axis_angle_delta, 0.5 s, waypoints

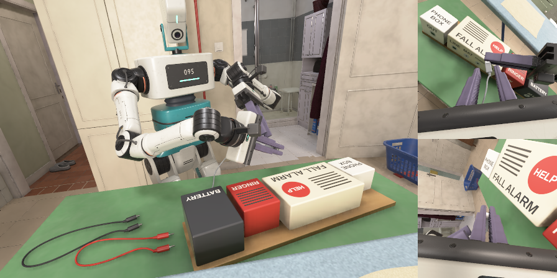R 590 0 150, 13 86 -49, 10 -51 -86, 7. L 529 17 185, 69 -24 -68, 19 -85 50, 32. Base. Camera 909 -471 410, -76 54 -36, 61 79 -9

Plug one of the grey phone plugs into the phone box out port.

right position: 0.5 0.4 0.2; rotation: 0.61 -0.12 -0.78 1.7; gripper: 0.0
left position: 0.0 0.0 0.0; rotation: -0.04 0.06 -1.00 0.1
base: 0.0 0.0 0.0
